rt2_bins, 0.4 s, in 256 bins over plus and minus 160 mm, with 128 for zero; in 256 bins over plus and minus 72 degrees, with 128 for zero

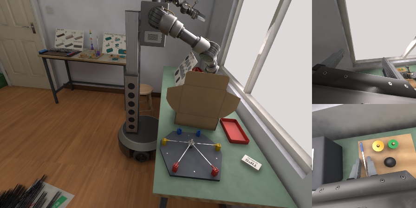R 631 -137 785, 56 3 -83, 4 -100 -1, 18. L 507 349 1338, 93 -17 -34, -25 -95 -21, 110. Base. Camera 67 -1347 1395, 3 85 -52, 100 1 7

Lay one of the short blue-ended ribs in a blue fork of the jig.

0 128 128 128 128 128 128 255 128 128 128 128 128 128 0 128 128 128
